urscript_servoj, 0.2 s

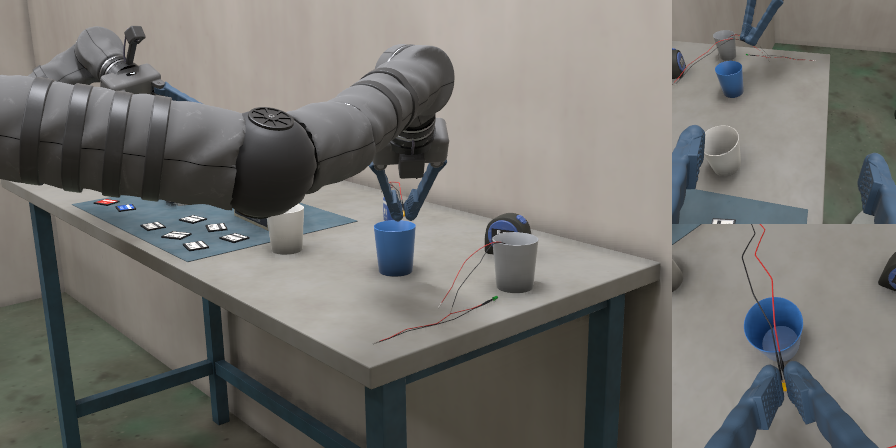R joints 75 21 -69 67 -115 78 -51, 701 -5 971, 21 55 -81, 93 -36 0, 2. L joints 1 57 21 111 -95 96 -88, 457 341 1065, 35 -81 -46, -94 -32 -15, 124. Camera 141 -1103 1296, 37 89 -27, 92 -39 -4
servoj([1.3054, 0.3590, -1.1993, 1.1682, -2.0046, 1.3692, -0.8987]) # right
rq_move(250) # right
servoj([0.0157, 1.0003, 0.3751, 1.9368, -1.6642, 1.6799, -1.5304]) # left
rq_move(0) # left

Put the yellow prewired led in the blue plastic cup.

servoj([1.2710, 0.3601, -1.2029, 1.1687, -2.0093, 1.3361, -0.8986]) # right
rq_move(252) # right
